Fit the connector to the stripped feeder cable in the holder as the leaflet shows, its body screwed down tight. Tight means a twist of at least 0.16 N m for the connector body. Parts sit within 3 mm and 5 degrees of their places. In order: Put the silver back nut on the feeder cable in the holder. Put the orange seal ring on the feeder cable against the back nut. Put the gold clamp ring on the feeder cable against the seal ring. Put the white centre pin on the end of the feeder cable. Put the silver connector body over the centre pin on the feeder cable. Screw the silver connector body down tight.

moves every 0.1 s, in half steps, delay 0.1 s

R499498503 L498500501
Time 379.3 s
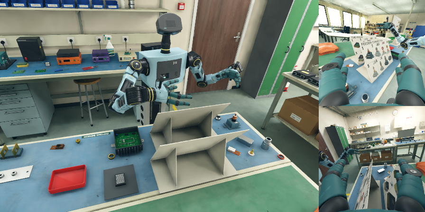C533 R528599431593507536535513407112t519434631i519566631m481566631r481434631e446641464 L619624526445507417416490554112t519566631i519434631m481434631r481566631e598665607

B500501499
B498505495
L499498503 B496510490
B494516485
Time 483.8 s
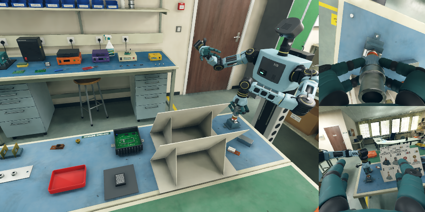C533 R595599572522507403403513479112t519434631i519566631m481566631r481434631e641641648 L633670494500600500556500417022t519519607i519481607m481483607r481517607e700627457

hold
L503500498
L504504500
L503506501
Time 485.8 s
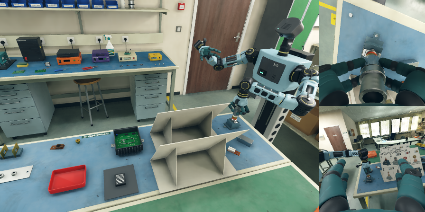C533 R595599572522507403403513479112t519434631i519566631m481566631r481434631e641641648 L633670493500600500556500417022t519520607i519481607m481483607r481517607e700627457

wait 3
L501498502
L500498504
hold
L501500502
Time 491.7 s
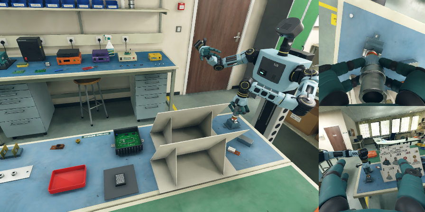C533 R595599572522507403403513479112t519434631i519566631m481566631r481434631e641641648 L633670494500600500556500417022t519520608i519481607m481483607r481517607e699627457

L501502502
L503504501
L503504501
L503504501
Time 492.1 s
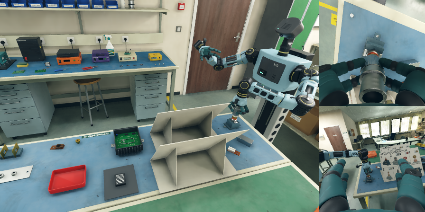C533 R595599572522507403403513479112t519434631i519566631m481566631r481434631e641641648 L633671494500600500556500417022t519520608i519481607m481483607r481517607e699627457

L502506499
L502510499
L502514499
L502518499
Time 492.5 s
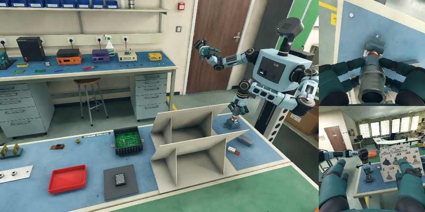C533 R595599572522507403403513479112t519434631i519566631m481566631r481434631e641641648 L633671494500600500556500417022t519519607i519481607m481483607r481517606e699627457

L502496499
hold
hold
hold
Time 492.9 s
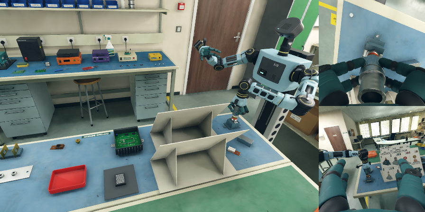C533 R595599572522507403403513479112t519434631i519566631m481566631r481434631e641641647 L633671494500600500556500417023t519519607i519481607m481483607r481517606e699627458

hold
Lm501506497r501494497
hold
L503494501
L503494498
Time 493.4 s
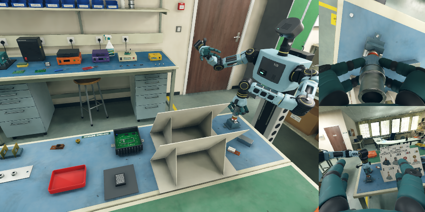C533 R595599572522507403403513479112t519434631i519566631m481566631r481434631e641641648 L633671494500600500556500417023t519519607i519481607m481483607r481517607e699627457

L502492496
hold
L502494496
hold
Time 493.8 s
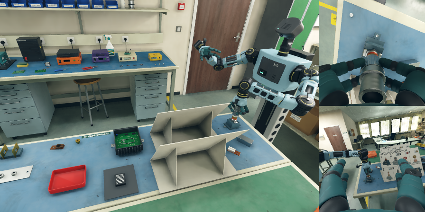C533 R595599572522507403403513479112t519434631i519566631m481566631r481434631e641641648 L633670494500600500556500417023t519520607i519481607m481483607r481517607e699627457

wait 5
L503498501
L503500501
hold
L503502501
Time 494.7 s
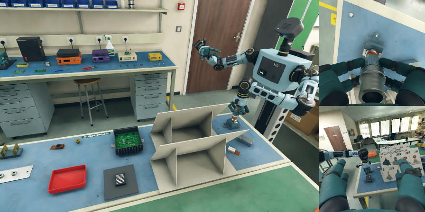C533 R595599572522507403403513479112t519434631i519566631m481566631r481434631e641641648 L633670493500600500556500417023t519520607i519481607m481483607r481517607e699627457

L503502501i501509495m501506496r501494496
L503502501
L503502501
L503504501
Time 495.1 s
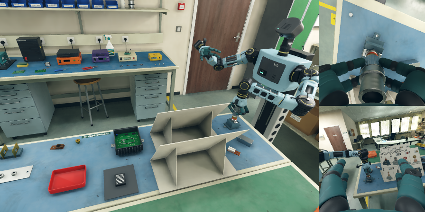C533 R595599572522507403403513479112t519434631i519566631m481566631r481434631e641641648 L633671494500600500556500417023t519520607i519481607m481483607r481517607e699627457

L503504501
L502506499
L502506499
L503508501
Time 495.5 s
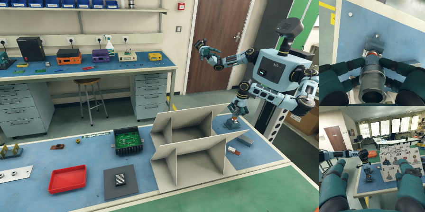C533 R595599572522507403403513479112t519434631i519566631m481566631r481434631e641641648 L633672494500600500556500417023t519520607i519481607m481483607r481517607e700628457

L503510501
L503510501
L503510501
L503510501
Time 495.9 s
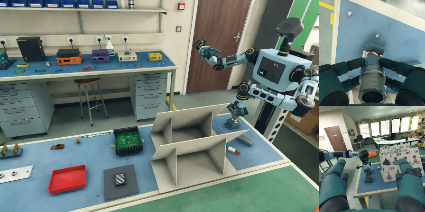C533 R595599572522507403403513479112t519434631i519566631m481566631r481434631e641641648 L633674494500600500556500417023t519520607i519481607m481483607r481517607e700628457

L503512501
L502512499
L502512499
L502510499
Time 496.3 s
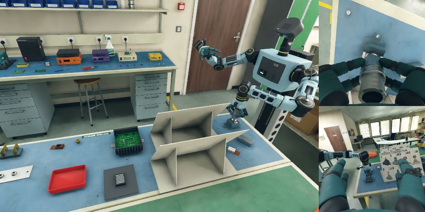C533 R595599572522507403403513479112t519434631i519566631m481566631r481434631e641641648 L633677494500600500556500417023t519520607i519481607m481483607r481517607e700630458

L504508500
L504508500
L504508500
L503508501
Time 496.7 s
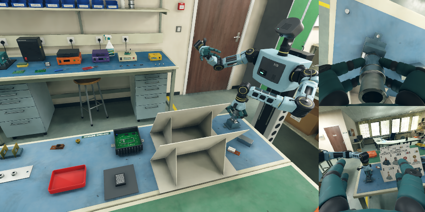C533 R595599572522507403403513479112t519434631i519566631m481566631r481434631e641641648 L633678494500600500556500417023t519520607i519481607m481483607r481517607e700630458

hold
hold
hold
L503504501502532499500
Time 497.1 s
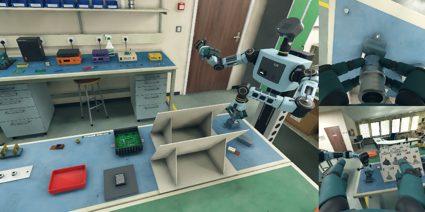C533 R595599572522507403403513479112t519434631i519566631m481566631r481434631e641641648 L633679494500600500556500417023t519519607i519481607m481483607r481517607e700630458

L503504501502568499500
L503504501500604500500
L503504501500626500500
L504502500500638500500
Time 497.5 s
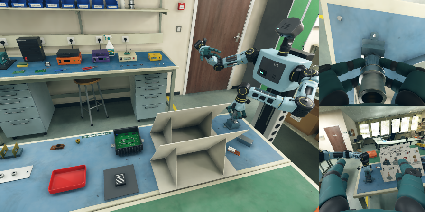C533 R595599572522507403403513479112t519434631i519566631m481566631r481434631e641641648 L633679494500600500523500403022t519519607i519481607m481484607r481517606e700629458

L503502498500644500500t500495498i501510494m501506495r501493496
L503504498500646500500
L503504498500646500500
L503502498501646502500
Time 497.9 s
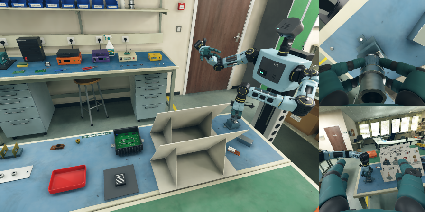C533 R595599572522507403403513479112t519434631i519566631m481566631r481434631e641641648 L633679494501600500448500414022t519519607i519481607m481483606r481517606e700627457

L503502498501646502500i501510494m501507496r501493496
L502502499500648500500i501510494m501507496r501493496
L501502497500648500500i501510494m501507496r501493496
L501502497500648500500i501510494m501507496r501493496
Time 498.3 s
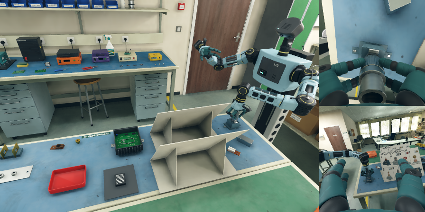C533 R595599572522507403403513479112t519434631i519566631m481566631r481434631e641641648 L633679494500600500405500467022t519519607i519481607m481483606r481517606e700626457

L502502499500646500500
L502502499500646500500
L502502499500646500500
L502502499500646500500
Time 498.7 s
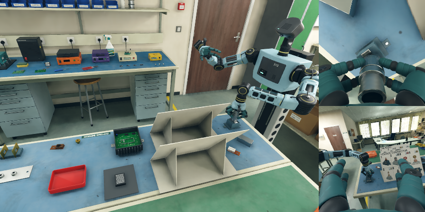C533 R595599572522507403403513479112t519434631i519566631m481566631r481434631e640641648 L633679494500600499411500545022t519519607i519481607m481483606r481517606e700624456

L502502499500646500500
L502502499500646500500
L500504500500646500500
L501502502500646500500
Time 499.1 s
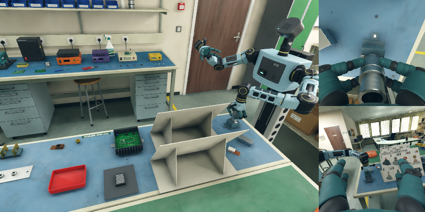C533 R595599572522507403403513479112t519434631i519566631m481566631r481434631e640641648 L633679494499600499470500595022t519519607i519481607m481483606r481517606e700623456

L501502502500646500500
L501502502499648498500
L501502502499648498500
L501502502500646500500
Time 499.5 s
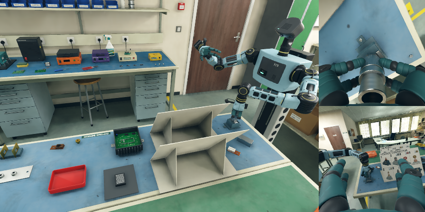C533 R595599572522507403403513479112t519434631i519566631m481566631r481434631e640641648 L633679493499600500547500588022t519519607i519481607m481483606r481517606e700622455

L502502503500646500500
L504504502500646500500
L504504502500644500500e496486500
L504504502500634500500
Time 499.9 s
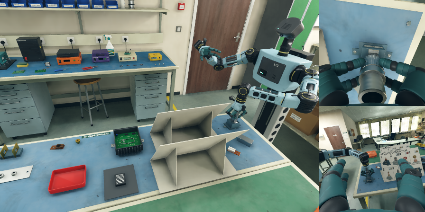C533 R595599572522507403403513479112t519434631i519566631m481566631r481434631e641641648 L633679493499600500598500518022t519519607i519481607m481483606r481517606e700620455

L504502502500616500500
L504504502500580500500
hold
hold
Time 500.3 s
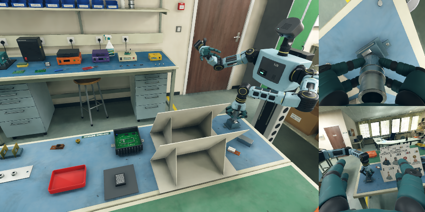C533 R595599572522507403403513479112t519434631i519566631m481566631r481434631e641641648 L633679493500600501593500464022t519519607i519481607m481483606r481517606e699619455

hold
hold
hold
L503498501i501510494m501506496r501494497
hold
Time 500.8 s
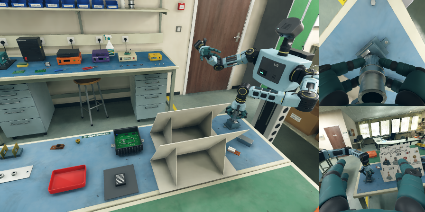C533 R595599572522507403403513479112t519434631i519566631m481566631r481434631e641641648 L633679493500600501590500457022t519519607i519481607m481483606r481517606e699619455

hold
hold
L503498501
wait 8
L503502501t500497499i501506497m501503498r501496498
L505504501t500499500i500501500m500501500r500499500
L505506501t500502500i500498500m500498500r500502500
L505506501498494501500t500504500i500497500m500496500r500504500
L504506502498468501500t500504501i500497500r500504500
L503504501500436500500
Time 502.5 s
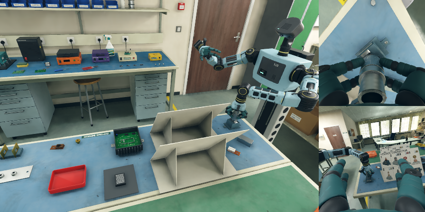C533 R595599572522507403403513479112t519434631i519566631m481566631r481434631e641641648 L633680493500600501590500457027t519521608i519479607m481481606r481519606e699619455

L503500501500402500500t500501500
L502498499500380500500m500499500r500501501
L502498499500368500500r500501500
L502498499500362500500m500498501r500502501
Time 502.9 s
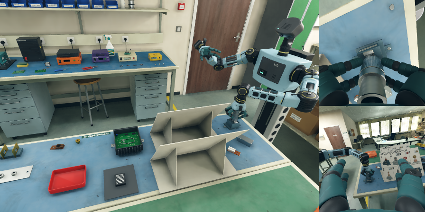C533 R595599572522507403403513479112t519434631i519566631m481566631r481434631e641641648 L633680494500600500600500509031t519524608i519477608m481479607r481522607e699620455

L503500501500360500500t500500501i500500501
L503500501500360500500t500501501i500499501m500498502r500502502
L503500501498360501500i500499501m500498502
L503500501498358501500t500501501i500499501
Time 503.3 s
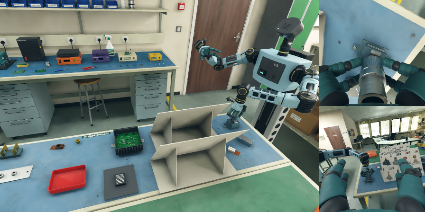C533 R595599572522507403403513479112t519434631i519566631m481566631r481434631e641641648 L633680494500600500566500575032t519524609i519476608m481477608r481524608e700621456

L503498501500358500500i500499501r500501501
L502498499500358500500m500499501
L502498499500360500500
L503500498500360500500
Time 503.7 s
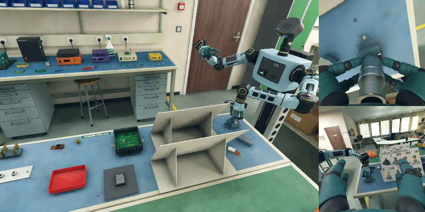C533 R595599572522507403403513479112t519434631i519566631m481566631r481434631e641641648 L633680494500600500494500600034t519525609i519475609m481476609r481525609e700623456

L503500501498360501500
L503498501498358501500e499506503
L503500501500358500500
L503500501500358500500
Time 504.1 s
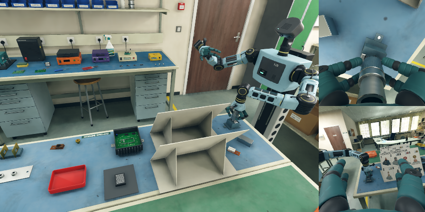C533 R595599572522507403403513479112t519434631i519566631m481566631r481434631e641641648 L633680494500600499433501574034t519525610i519475609m481475610r481525609e700624456

L502500499500360500500
L502498499500360500500
L502498499500360500500
L503498501500358500500
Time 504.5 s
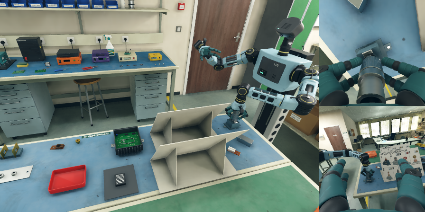C533 R595599572522507403403513479112t519434631i519566631m481566631r481434631e641640648 L633680494500600500400500506034t519525610i519475609m481475610r481525609e700625456

L503500501500358500500
L503500501500358500500
L502500499500360500500e499508503
L502500499500360500500
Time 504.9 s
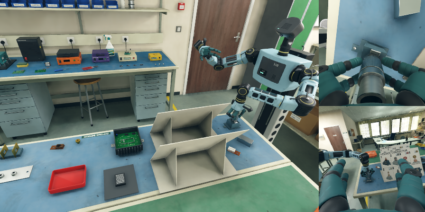C533 R595599572522507403403513479112t519434631i519566631m481566631r481434631e641640648 L633680494500600500425500434034t519525610i519475609m481475610r481525609e700627457

L502498499500360500500
L503498501500360500500
L504500500502372499500
L503500501502388499500
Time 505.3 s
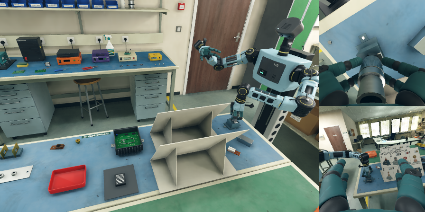C533 R595599572522507403403513479112t519434631i519566631m481566631r481434631e641641648 L633680494500600500492500400034t519525610i519475609m481475610r481525609e700629457

L502498499500424500500
hold
hold
L503500501
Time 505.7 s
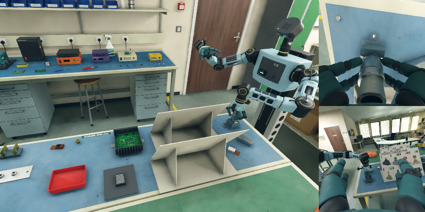C533 R595599572522507403403513479112t519434631i519566631m481566631r481434631e641641648 L633680494500600500541500409034t519525610i519475609m481475610r481525609e701630458

hold
hold
Lt500495500i500505500m500504500r500495500
hold
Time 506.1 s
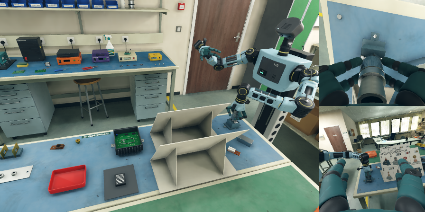C533 R595599572522507403403513479112t519434631i519566631m481566631r481434631e641641648 L633680494500600500542500409033t519525610i519475609m481475610r481525609e701630458

Lt500495500i500505500m500504500r500495500
L502498499500502500500t500498498i500503498m500504498r500497498
Lt500495497i500507496m500508496r500493496
L502498499500508500500t500494496i500510494m500510494r500491494
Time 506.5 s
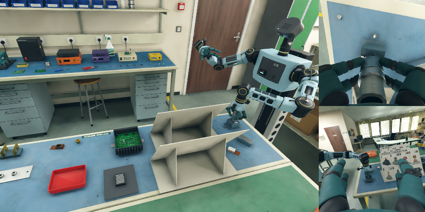C533 R595599572522507403403513479112t519434631i519566631m481566631r481434631e641641648 L633680494500600500541500409024t519520609i519480609m481480609r481520609e701630458

L503498501500532500500i500508495m500507496r500493496
L503498501500562500500t500497498i500506496m500505497
L503496501500596500500i500505497m500503498r500496498
L503496501500618500500t500498499
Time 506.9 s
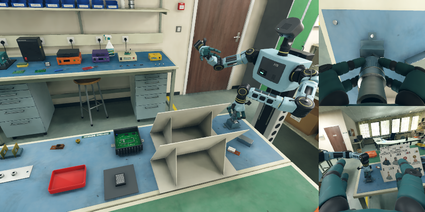C533 R595599572522507403403513479112t519434631i519566631m481566631r481434631e641641648 L633680494500600500522500402021t519519608i519481608m481482608r481518608e700630458

L503498501500632500500m500504498
L503498501500638500500t500497498r500495497
L503498501500640500500i500506496m500505497
L502498499500642500500
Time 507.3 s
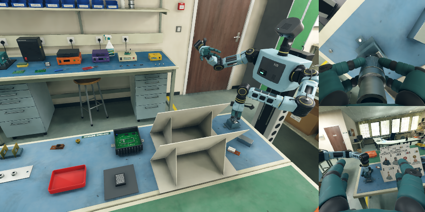C533 R595599572522507403403513479112t519434631i519566631m481566631r481434631e641641648 L633680494501600500453500412021t519519608i519481608m481482608r481518608e700628457

L502496499500642500500i500506497m500504498
L502496499500642500500
L502498499500640500500
L502498499501640502500
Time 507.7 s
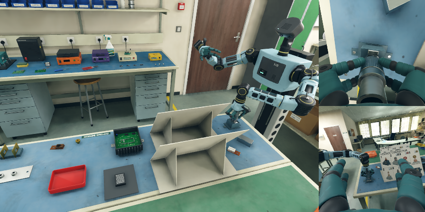C533 R595599572522507403403513479112t519434631i519566631m481566631r481434631e641641648 L633680494501600500405501470021t519519608i519481608m481482608r481518608e700627457

L502498499501640502500
L503498501500642500500
L503498501500642500500
L502498499500642500500
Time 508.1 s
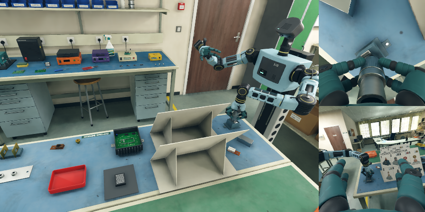C533 R595599572522507403403513479112t519434631i519566631m481566631r481434631e641641648 L633681494500600499411501545021t519519608i519481608m481482608r481518608e700625456

L502496499500642500500
L503498501501640502500
L503498501500640500500
L503498501500640500500
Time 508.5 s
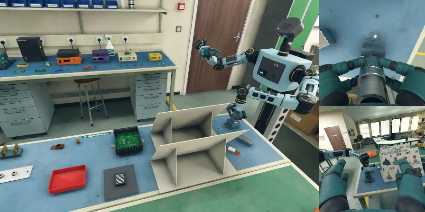C533 R595599572522507403403513479112t519434631i519566631m481566631r481434631e641641648 L633681494500600499467501595021t519519608i519481608m481482608r481518608e700624456

L503498501500642500500
L503498501500642500500
L503498501500642500500t500498499i500506496r500496498
L503498501500642500500e497488499
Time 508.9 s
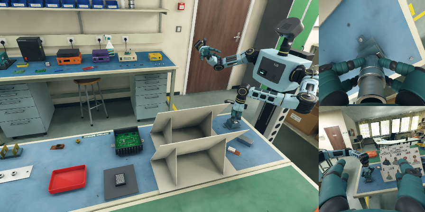C533 R595599572522507403403513479112t519434631i519566631m481566631r481434631e641641648 L633681494500600499543501590021t519519608i519481608m481482608r481518608e700622456

L503498501500642500500
L503498501500640500500
L503498501500640500500
L503498501500638500500
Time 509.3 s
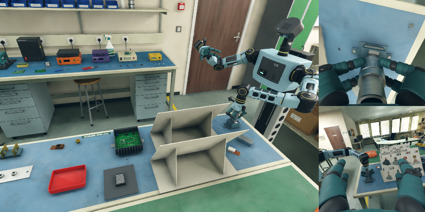C533 R595599572522507403403513479112t519434631i519566631m481566631r481434631e641641648 L633681493500600500594501535021t519519608i519481608m481482608r481518608e700621455

L503498501500628500500
L503496501500612500500
L503496501500576500500
L503498501500542500500
